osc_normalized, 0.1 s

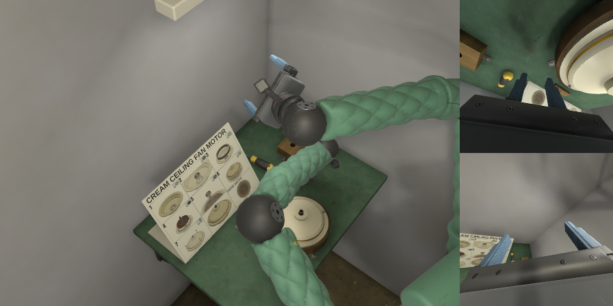R 660 38 1617, 89 -35 -31, -2 -69 72, 110. L 690 -178 962, 32 23 -92, -57 82 1, 38. Camera 117 604 2392, 46 -39 -80, -68 -73 -4

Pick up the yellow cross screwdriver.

[0.000, -0.002, 0.000, 0.000, 0.000, 0.000, -1.00, 0.098, -0.014, -0.018, 0.033, -0.056, -0.076, 0.24]
